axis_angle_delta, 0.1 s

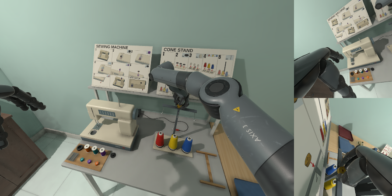R 660 -225 322, 0 0 -100, -68 -73 1, 19, tips 17 29 123, 25 65 124, 6 66 124, -13 42 57. L 360 299 518, 6 -4 -100, -100 -7 -5, 96, tips 17 13 122, 29 -106 123, 6 -107 125, -18 -107 121. Base. Head -3 34. Camera 139 -5 728, 83 -4 -56, -5 -100 0

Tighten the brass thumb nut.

right position: 0.0 0.0 0.1; gripper: 0.5; thumb: 0.1 0.5 -0.1; index: 0.0 -0.3 -0.1; middle: 0.0 -0.3 -0.1; ring: 0.0 0.0 0.0
left position: 0.0 0.0 0.0
base: 0.0 0.0 0.0
